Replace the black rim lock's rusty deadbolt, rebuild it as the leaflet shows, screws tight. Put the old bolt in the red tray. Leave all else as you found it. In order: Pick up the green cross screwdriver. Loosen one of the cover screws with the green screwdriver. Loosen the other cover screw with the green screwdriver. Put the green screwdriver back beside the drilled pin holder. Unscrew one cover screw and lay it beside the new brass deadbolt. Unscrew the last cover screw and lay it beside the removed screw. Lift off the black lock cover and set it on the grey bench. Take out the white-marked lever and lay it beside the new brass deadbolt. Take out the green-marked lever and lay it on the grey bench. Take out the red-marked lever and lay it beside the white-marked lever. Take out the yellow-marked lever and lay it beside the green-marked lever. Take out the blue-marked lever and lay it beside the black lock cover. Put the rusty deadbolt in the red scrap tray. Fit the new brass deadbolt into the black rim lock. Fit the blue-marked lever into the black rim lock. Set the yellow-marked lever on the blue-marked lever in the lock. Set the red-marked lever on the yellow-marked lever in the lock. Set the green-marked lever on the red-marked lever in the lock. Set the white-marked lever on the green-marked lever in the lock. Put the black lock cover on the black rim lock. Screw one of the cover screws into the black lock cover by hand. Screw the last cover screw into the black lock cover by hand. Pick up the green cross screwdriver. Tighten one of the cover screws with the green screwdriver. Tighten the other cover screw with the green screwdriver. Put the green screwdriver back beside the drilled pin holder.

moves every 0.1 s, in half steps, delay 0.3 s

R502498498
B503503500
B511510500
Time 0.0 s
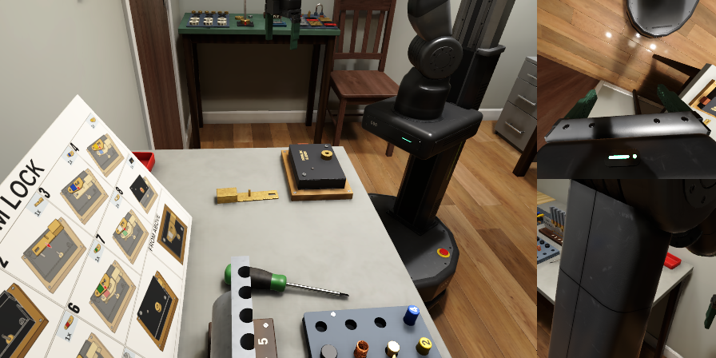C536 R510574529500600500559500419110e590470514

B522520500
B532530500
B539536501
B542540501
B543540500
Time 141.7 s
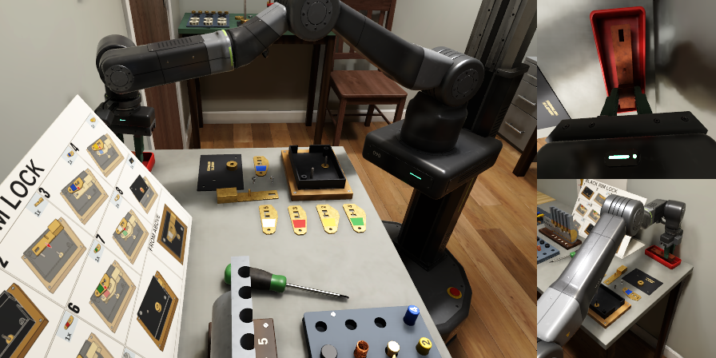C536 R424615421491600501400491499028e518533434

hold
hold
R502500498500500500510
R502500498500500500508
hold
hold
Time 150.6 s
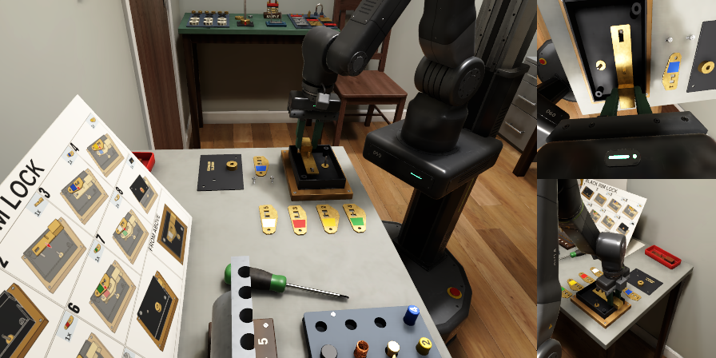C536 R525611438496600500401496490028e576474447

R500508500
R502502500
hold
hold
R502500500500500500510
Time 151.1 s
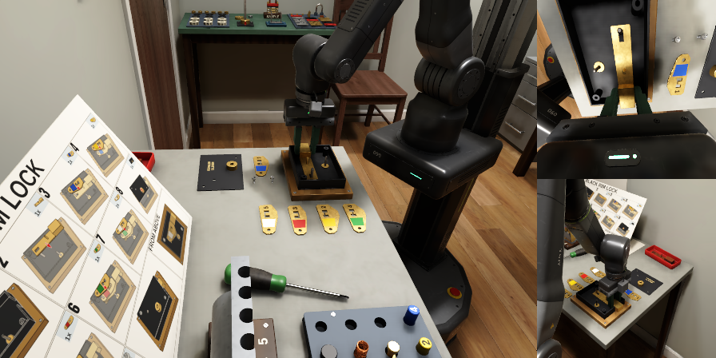C536 R525614438500600500400500490028e572476445

R502500502500500500507
hold
R500500500
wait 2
R502490500
R502474500
R496458501
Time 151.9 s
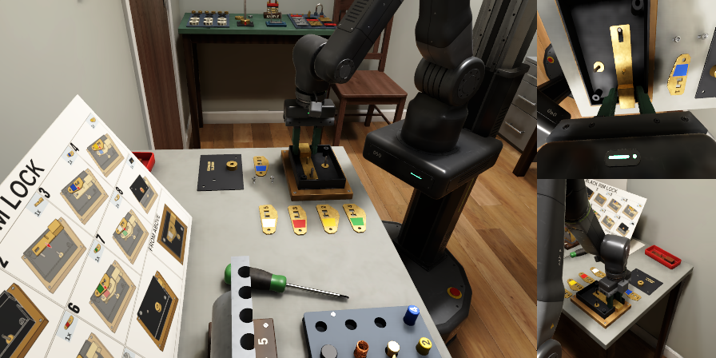C536 R525614438500600501400500490035e571476445

R484450501
R461458504500498500512
R430478507
R412500508500498500500
R408518507500498500500
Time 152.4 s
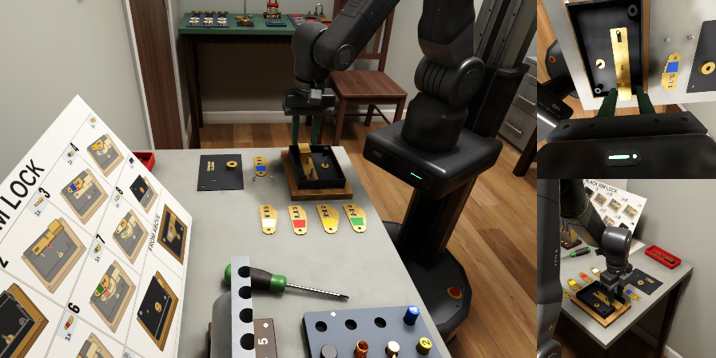C536 R522605438499600500401499490035e577473449

R426532504500498500500
R453548502500498500500
R475552502
R492546501
R500530500
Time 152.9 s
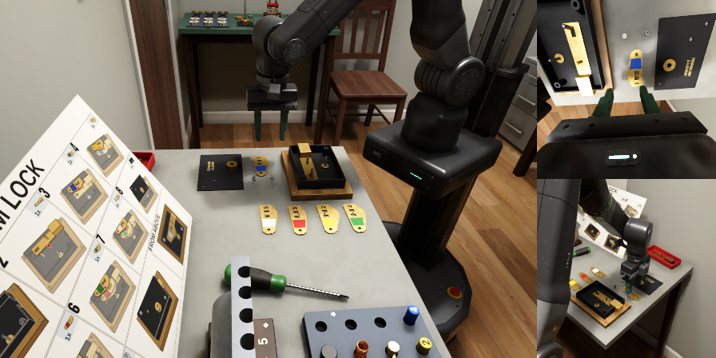C536 R500609440500600500401500488047e559481446

hold
hold
hold
R502508500500500500496
R502516500
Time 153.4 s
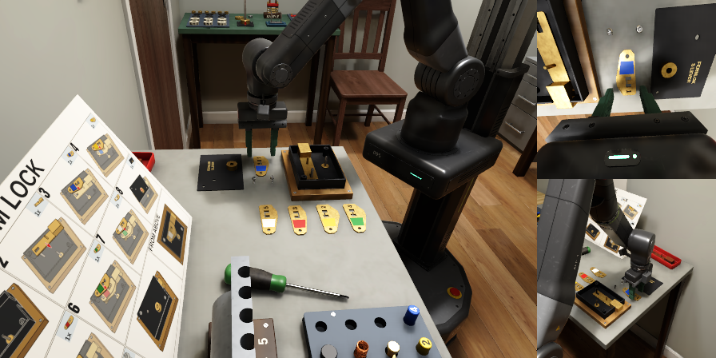C536 R498617440500600500401500488047e554485444

R502520500
R502516500
R502508500
R502502500
hold
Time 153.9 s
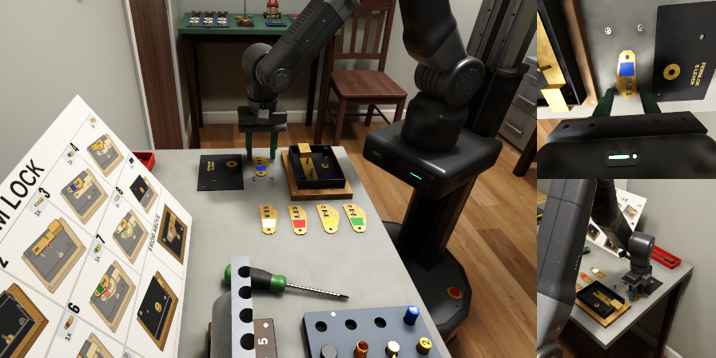C536 R498621440500600500401500488043e552487443

R502500500498500500487
hold
R502498500
hold
R502498500500500502491
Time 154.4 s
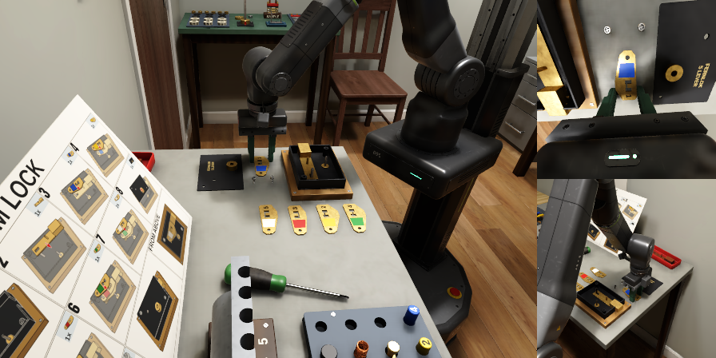C536 R498622440500600499401500488037e551487443

hold
hold
hold
R502484500
R502468500
R506450499
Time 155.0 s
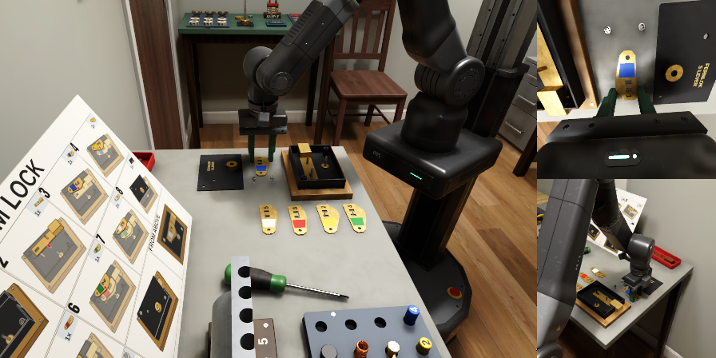C536 R498622440500600499401500488037e551487443

R511440496
R521442493
R532450489
R552460482500498500500
R573470476
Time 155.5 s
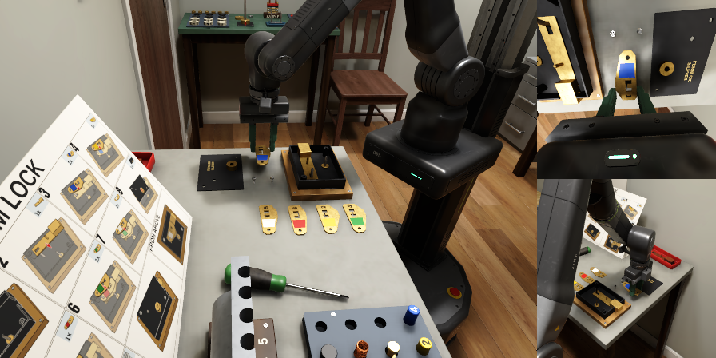C536 R500611439499600499401499488037e561480446

R588482472
R590494470
R573506476
R552516482
R530524491
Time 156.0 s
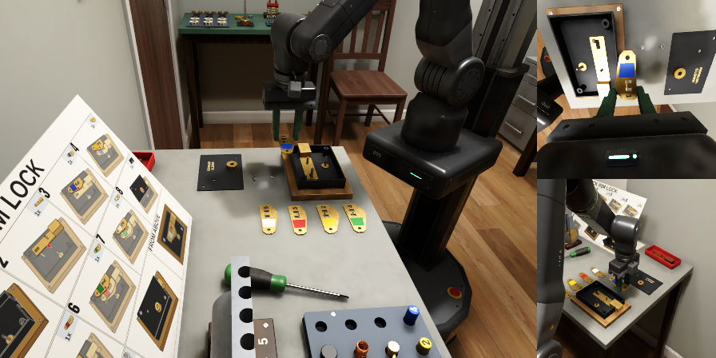C536 R517603433499600500401499487037e577473447

R513524496
R502514498
R500504500
hold
hold
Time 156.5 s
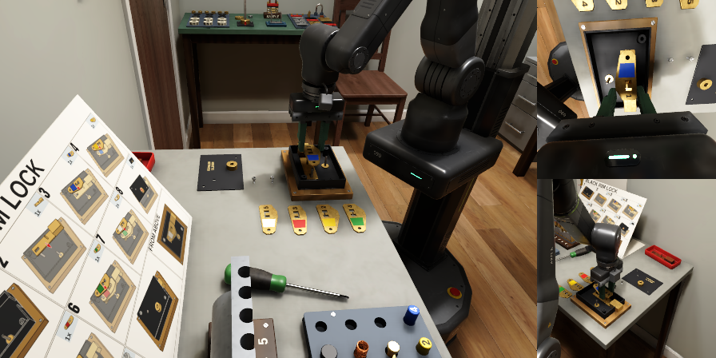C536 R527608430500600499401500487037e578473444

R500508502500498500500
R500516502500496500500
R500522502
R500524500
R502524500
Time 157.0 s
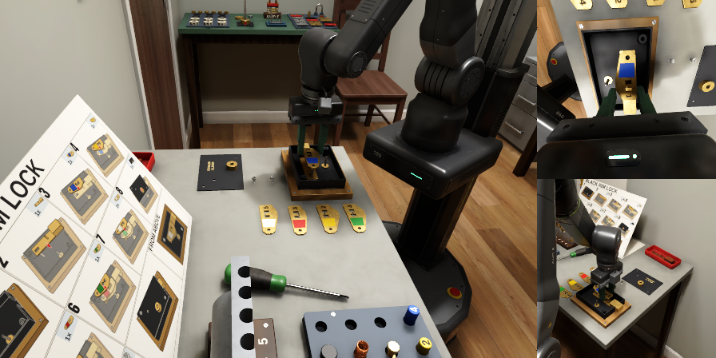C536 R527610430500600499401500485037e576474443

R502522500
hold
R502502502
hold
hold
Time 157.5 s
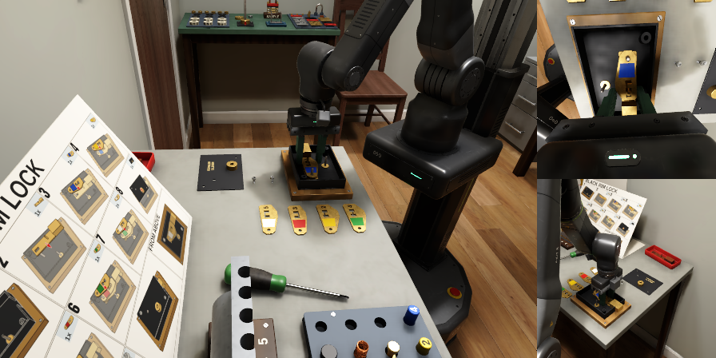C536 R527616430500600499401500485037e572477440

R500500500500500500510
R500500500500500500506
hold
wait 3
R502496500
R502482500
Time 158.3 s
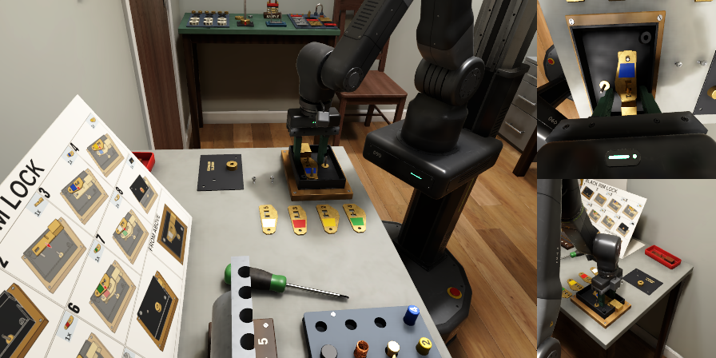C536 R526616430500600499401500485043e571477440

R502464500
R503448494
R505442483500500500509
R509458457
R514480427
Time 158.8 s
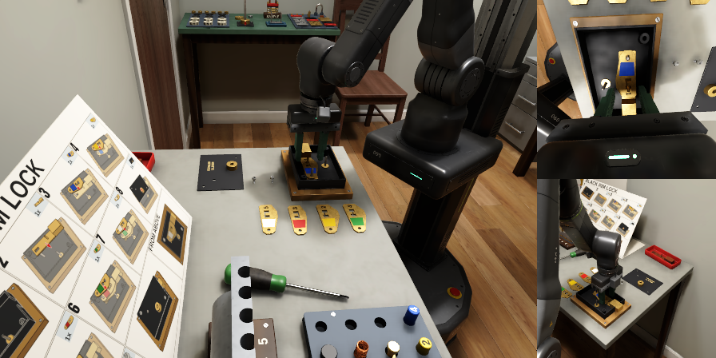C536 R527611430500600499401500485042e577474444

R518494402
R523500386500502500500
R522512392
R519526412
R512542441
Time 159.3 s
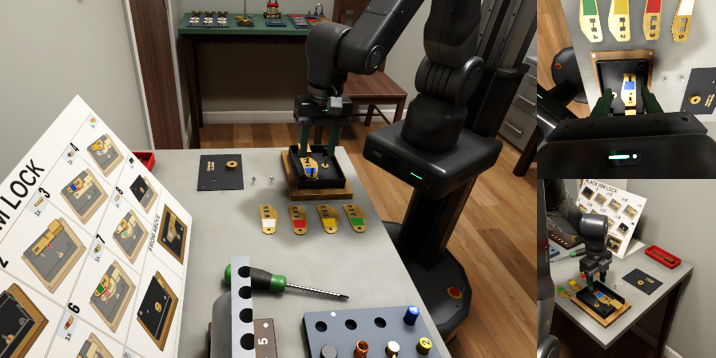C536 R530603412500600500401500485051e583474437

R508552465
R505550485
R503540496
R502522500
hold
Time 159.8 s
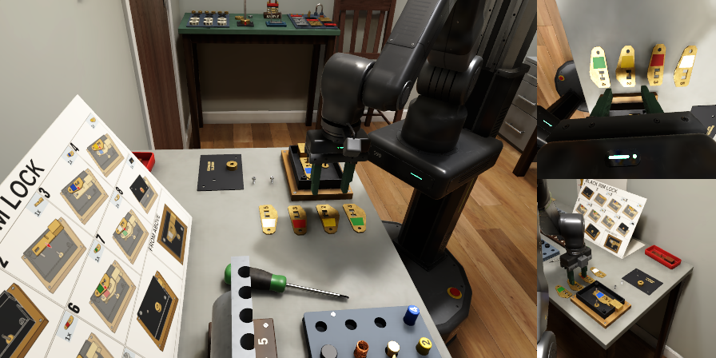C536 R534613393500600500401500486051e578480423

hold
hold
hold
R500508502500500500496
R500516502
R500518502500502498500
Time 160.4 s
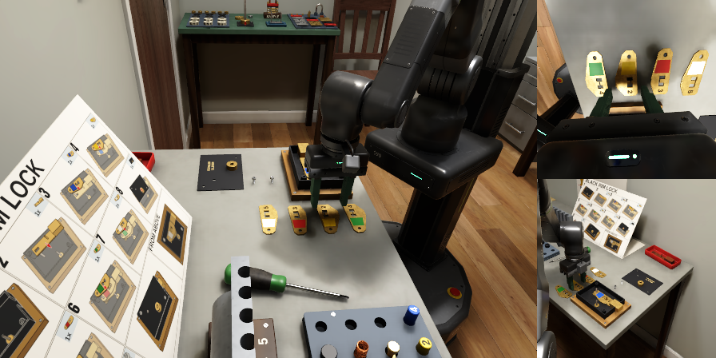C536 R534617393500600500401500486051e577482422

R501516504
R502510502
hold
hold
R502498502500500500487
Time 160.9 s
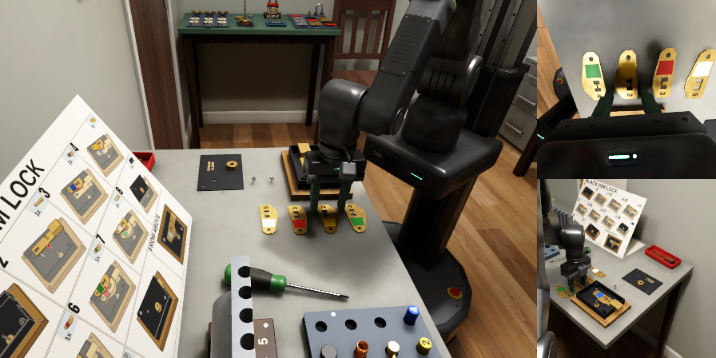C536 R534622393501600500401501487047e574484419

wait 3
R500500502500500500492
hold
hold
R502484502
R502464502
R499446508
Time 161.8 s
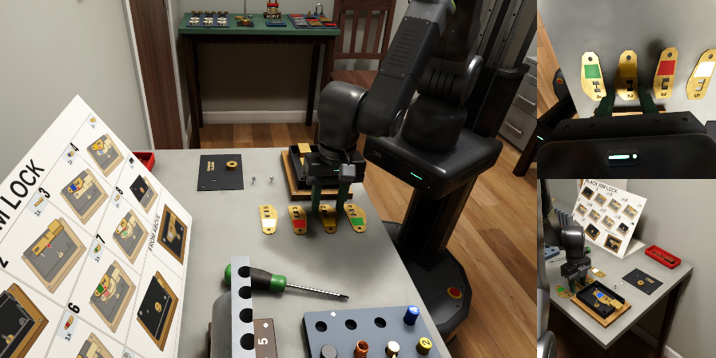C536 R534622393501600500401501487042e574484419

R497436516
R495440528
R493450543
R488464569
R487476593
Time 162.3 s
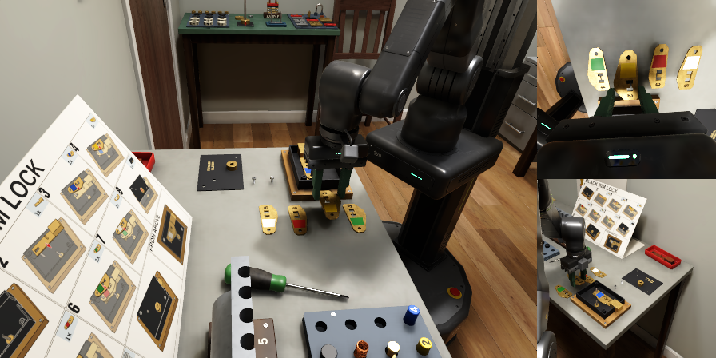C536 R533610396501600500401500487042e581477429

R482488607
R482496609
R485506591
R489514567
R494522537
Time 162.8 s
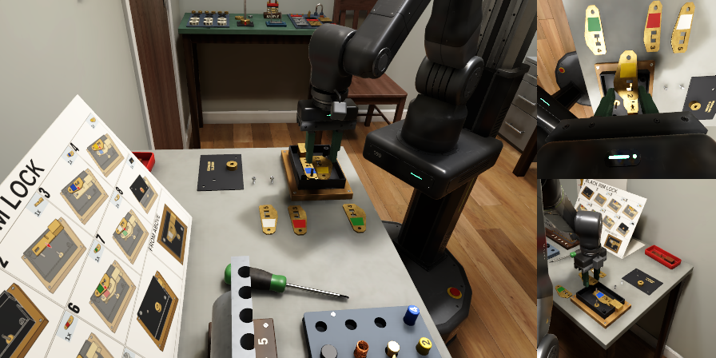C536 R529603418501600499401501487042e582472443

R499526516
R501518504
hold
hold
hold
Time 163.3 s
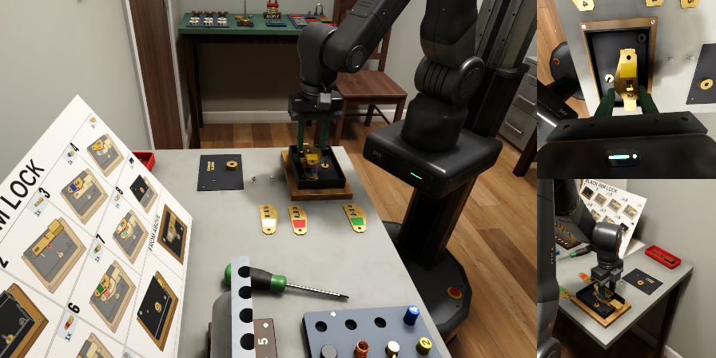C536 R527608431501600500401501487042e578473444

R503506496
R503514494
R503520496
R502522500
R500522500
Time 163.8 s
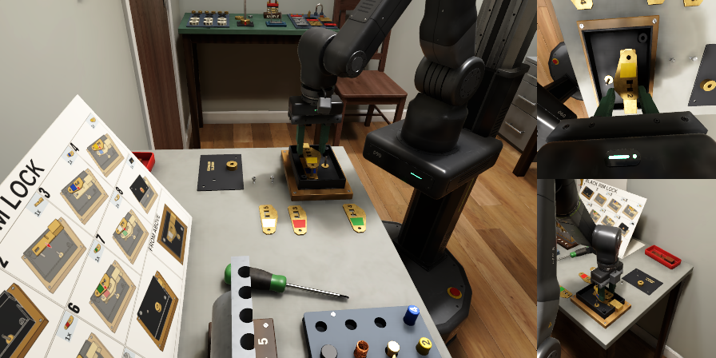C536 R527610430501600500401501487042e576474443

R500518500
R500510500
hold
hold
hold
